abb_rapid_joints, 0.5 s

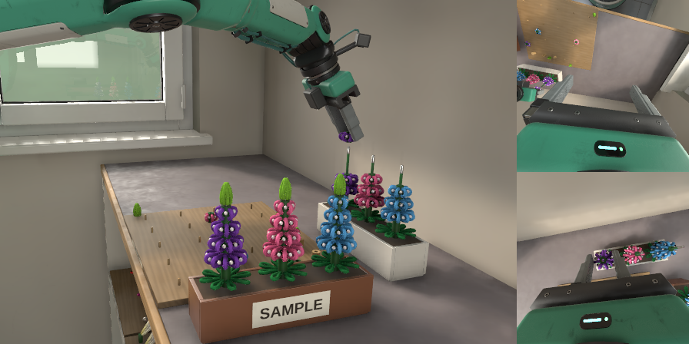R joints 103 30 -108 70 -97 60 46, 834 -229 211, 51 -2 -86, -3 -100 1, 37. L joints 118 18 -91 72 -67 105 -123, 626 62 431, 0 0 -100, 0 100 0, 110. Torso joints 601. Base. Camera 315 -996 358, 38 89 -25, 92 -39 2
T_ROB_R: MoveAbsJ [102.9,29.8,-108.2,69.9,-97.4,60.5,46.0], vmax, fine, tool0;
T_ROB_R: g_MoveTo 37.3;
T_ROB_L: MoveAbsJ [117.9,17.7,-91.3,72.4,-66.6,104.6,-122.6], vmax, fine, tool0;
T_ROB_L: g_MoveTo 110.0;
Set_torso [600.6];
Set_base [0.0,0.0,0.0];

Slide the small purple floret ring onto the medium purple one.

T_ROB_R: MoveAbsJ [100.6,29.8,-108.9,70.1,-99.3,58.3,47.4], vmax, fine, tool0;
T_ROB_R: g_MoveTo 27.7;
T_ROB_L: MoveAbsJ [117.9,17.7,-91.3,72.3,-66.6,104.6,-122.6], vmax, fine, tool0;
